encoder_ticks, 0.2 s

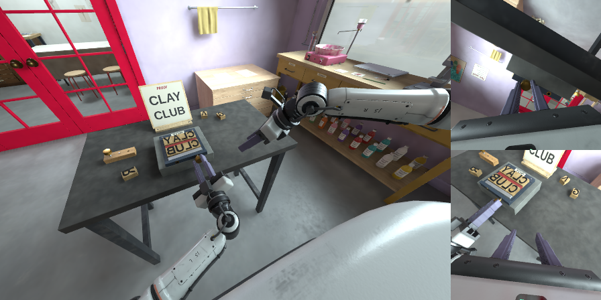R joints 112 79 -117 121 -98 49 15, 491 -284 121, 50 29 -82, 50 -87 0, 54. L joints 22 -9 -71 76 -71 -70 124, 537 -107 59, 100 0 0, 0 81 -59, 27. Torso joints 362. Base. Camera 145 -35 494, 65 -30 -70, -42 -91 0
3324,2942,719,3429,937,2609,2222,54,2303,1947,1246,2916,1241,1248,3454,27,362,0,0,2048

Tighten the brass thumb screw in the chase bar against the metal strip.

3324,2944,719,3430,936,2609,2223,54,2329,1954,1213,2915,1269,1220,3134,15,362,0,0,2048
